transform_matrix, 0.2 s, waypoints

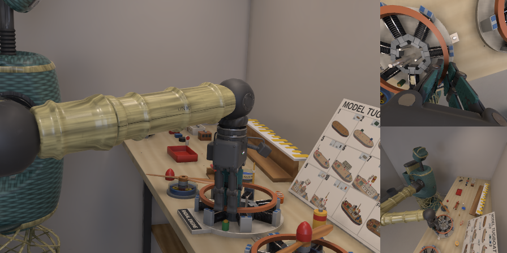R 576 -499 72, 0 1 -100, -55 -84 0, 12. Camera 287 -1454 457, 20 96 -21, 98 -20 4
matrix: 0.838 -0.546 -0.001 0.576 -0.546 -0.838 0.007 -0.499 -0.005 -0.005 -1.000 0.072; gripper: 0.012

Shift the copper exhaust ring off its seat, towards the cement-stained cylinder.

matrix: 0.837 -0.546 -0.023 0.560 -0.545 -0.838 0.028 -0.493 -0.035 -0.010 -0.999 0.074; gripper: 0.009
